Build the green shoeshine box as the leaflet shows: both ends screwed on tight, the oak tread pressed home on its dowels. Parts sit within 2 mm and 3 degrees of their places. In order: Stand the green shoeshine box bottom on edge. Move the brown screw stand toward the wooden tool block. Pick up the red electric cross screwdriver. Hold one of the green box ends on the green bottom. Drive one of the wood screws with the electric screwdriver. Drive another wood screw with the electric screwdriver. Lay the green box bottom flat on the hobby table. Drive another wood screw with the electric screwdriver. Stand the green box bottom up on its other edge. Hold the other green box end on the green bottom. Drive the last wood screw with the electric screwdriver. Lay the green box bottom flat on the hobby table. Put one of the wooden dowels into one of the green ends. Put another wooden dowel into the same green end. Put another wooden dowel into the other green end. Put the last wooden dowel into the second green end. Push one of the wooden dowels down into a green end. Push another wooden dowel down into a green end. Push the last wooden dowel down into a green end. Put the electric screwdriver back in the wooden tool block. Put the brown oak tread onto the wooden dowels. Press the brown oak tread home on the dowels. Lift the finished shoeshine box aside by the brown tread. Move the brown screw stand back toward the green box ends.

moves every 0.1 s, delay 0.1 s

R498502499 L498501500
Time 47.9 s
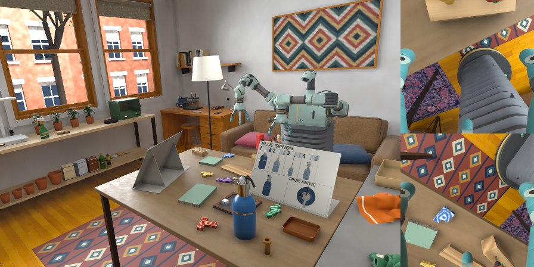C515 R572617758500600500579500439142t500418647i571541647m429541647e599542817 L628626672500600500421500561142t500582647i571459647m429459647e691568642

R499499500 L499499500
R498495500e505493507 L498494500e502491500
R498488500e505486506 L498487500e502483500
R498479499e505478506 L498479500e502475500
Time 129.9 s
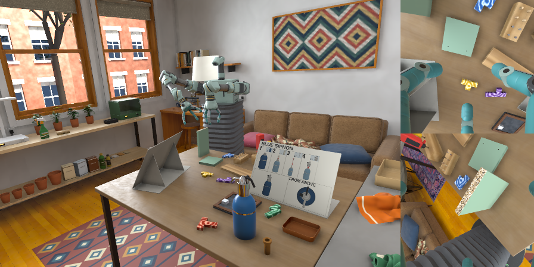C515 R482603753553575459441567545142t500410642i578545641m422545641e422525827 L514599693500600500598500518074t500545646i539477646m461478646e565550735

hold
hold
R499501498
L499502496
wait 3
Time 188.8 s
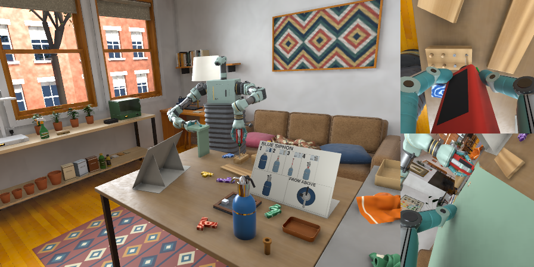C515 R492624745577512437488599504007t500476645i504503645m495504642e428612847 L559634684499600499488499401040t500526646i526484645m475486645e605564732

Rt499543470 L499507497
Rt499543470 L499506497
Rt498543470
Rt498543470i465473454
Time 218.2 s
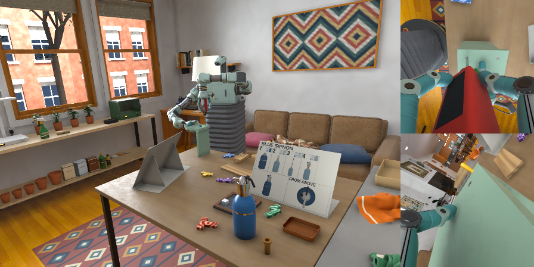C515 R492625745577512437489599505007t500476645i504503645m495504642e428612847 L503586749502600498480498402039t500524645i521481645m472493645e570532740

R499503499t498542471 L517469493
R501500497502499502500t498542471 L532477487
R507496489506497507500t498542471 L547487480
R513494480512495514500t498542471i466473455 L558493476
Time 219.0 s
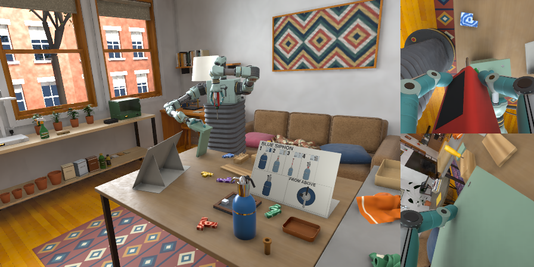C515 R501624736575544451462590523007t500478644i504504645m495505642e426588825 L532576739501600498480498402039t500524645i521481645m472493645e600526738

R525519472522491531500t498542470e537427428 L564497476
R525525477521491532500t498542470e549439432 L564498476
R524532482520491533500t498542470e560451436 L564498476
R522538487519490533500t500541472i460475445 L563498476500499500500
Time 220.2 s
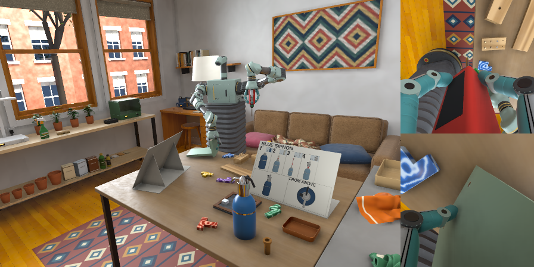C515 R516663731500600506404498529007t500478644i504505645m495505642e486573783 L591573720500600497482497402039t500524645i521481645m472493645e646531753

R499516499
R500512498
hold
hold
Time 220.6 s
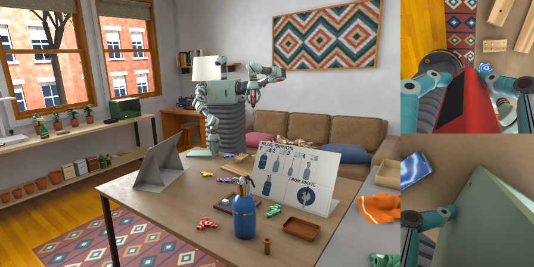C515 R516667732496600506404495528007t500478644i503505645m495505642e491580784 L592573719501600497482498402039t500524645i521481645m472493645e647531753

L499500498
hold
hold
hold
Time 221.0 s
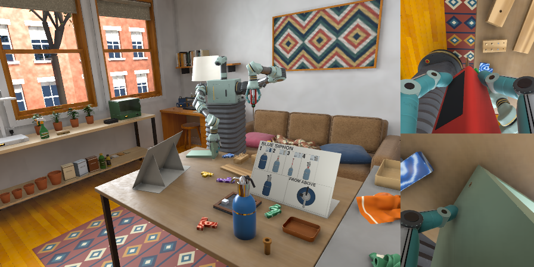C515 R516667732496600506404495528007t500478644i503505645m495505642e491580784 L592573719501600497482498402039t500524645i521481645m472493645e647531753

hold
hold
L498499499
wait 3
R498502497500500500500
hold
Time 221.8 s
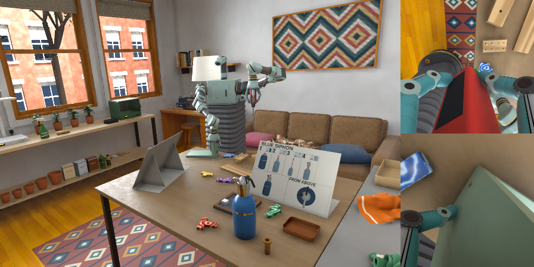C515 R516667732496600506404495528007t500478644i503505645m495505642e491580784 L592573719501600497482498402039t500524645i521481645m472493645e647531753

hold
hold
R499502498
R498501498500500500500i461474447
Ri462474447m533478459
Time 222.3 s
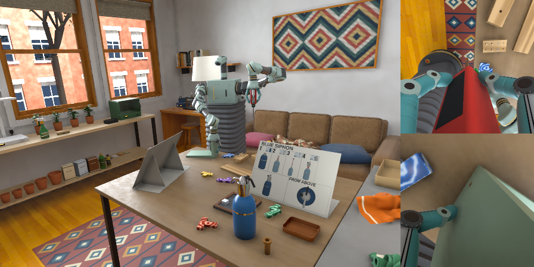C515 R516667731497600505404495528007t500478644i503505645m495505642e490580783 L592573719501600497482498402039t500524645i521481645m472493645e647531753

hold
R499501498i464474447m531478459
hold
Rt500533481i470477463m525482471
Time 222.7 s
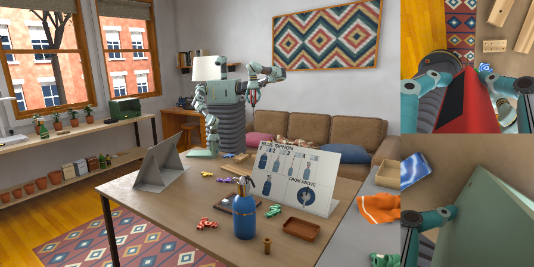C515 R516667731497600505404495529008t500478644i503505645m495505642e489579783 L592573719501600497482498402039t500524645i521481645m472493645e647531753

Rt500512495i490491491m507493492
Rt500499500i505500501m495500500
Rt500498500i507500501m493501500
Rt500497500i508500501m493501501
Rt500497500i506501500m494501501
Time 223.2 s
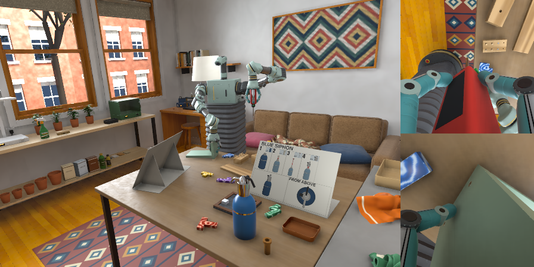C515 R515667732497600505404495529017t500474645i509507646m489507642e489579783 L592573719501600497482498402039t500524645i521481645m472493645e647531753

Rt500492500i516507500m487506503
Rt500492501i519509500m488506503
Rt500496501m490505503 Li457529459m550521458
R499503498t500501501i506503501
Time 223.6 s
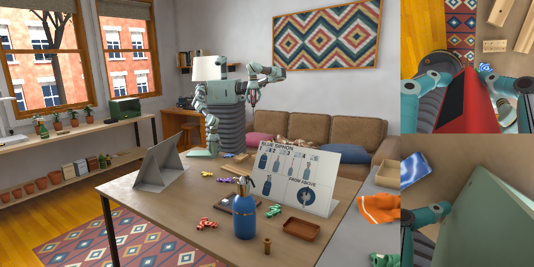C515 R516667731496600505404495529044t500467646i526514646m477513645e489579783 L592573719501600497482498402039t500524645i521481645m472493645e647531753

Rt500505501i500500501
Ri498499501m499501501
Rt500503500i497499500m500501501
Ri497499500
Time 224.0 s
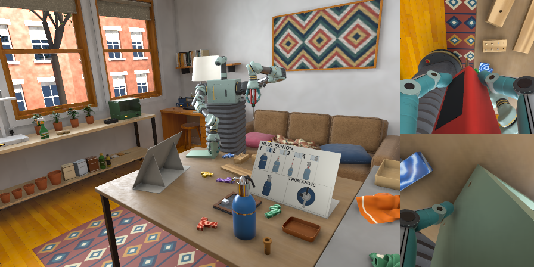C515 R516667731496600505404495529042t500471647i526514647m474514646e489579783 L592573719501600497482498402039t500524645i521481645m472494645e647531753

R500502498i496499500
R500499499502500500500i496500500m501500500
R501492501t500495500i501503500m497502500
R500475501502500500500t500487500i512508500m489506500
R499458500t500479500i523513499m482510500
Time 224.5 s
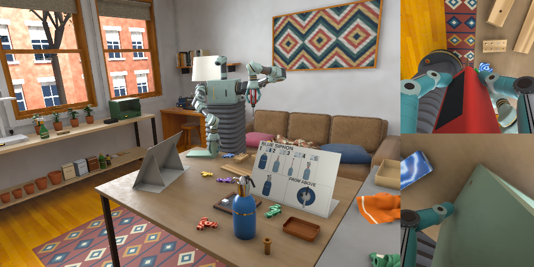C515 R516665732496600506404495528044t500469647i524515647m474515647e488577783 L592573719501600497482498402039t500524645i521481645m472494645e647531753

R498443499t500475500i525513500m478513500
R497439499501502500500t500474500i524513500m476514500
R494449500500511500500t500474500i523512500m476514500
R489465502500522501500t500476500i523513499m476514499
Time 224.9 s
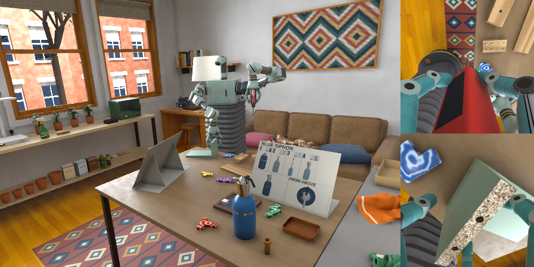C515 R516647732496600507405494530106t500438647i553531647m448530647e483562782 L592573719501600497482498402039t500524645i521481645m472494645e647531753

R485482504499535501500t500478495i523513493m477514493
R482493505498543501500t500478491i519511491m481511491
R481499506498548502500t500484491i512507492m488507492
R480501506498549502500
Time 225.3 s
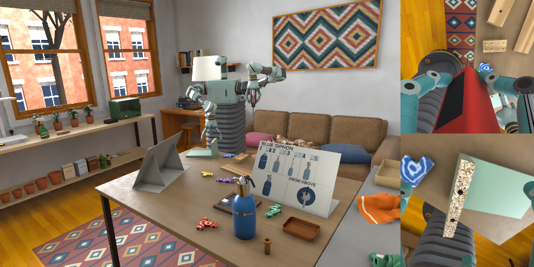C515 R511640734497600506423494563142t500408641i579546641m421546641e475557784 L592573719501600497482498402039t500524645i521481645m472494645e647531753

R480501506498549501500t500497498
R480501506498549501500t500501500
R479502506499550501500
R479502506499550501500
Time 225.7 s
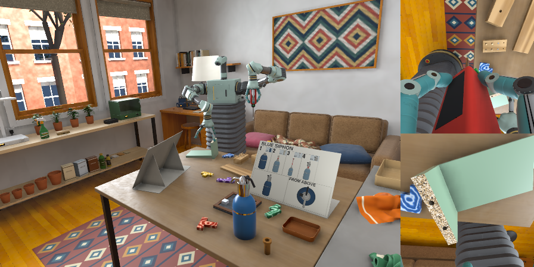C515 R505640736499600505469495595142t500404638i583548638m417548638e468557786 L592573719501600497482498402039t500524645i521481645m472494645e647531753

R479502506499550501500
R479502506499550501500
R479502507499550500500
R480502507499550500500
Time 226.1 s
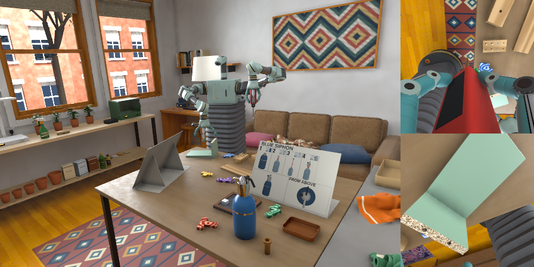C515 R498640739500600504525496597142t500404638i583548638m417548638e461557789 L592573719501600497482498402039t500524645i521481645m472494645e647531753

R480502507500549500500
R480502506500549500500
R479502506500550499500
R479502506500550499500
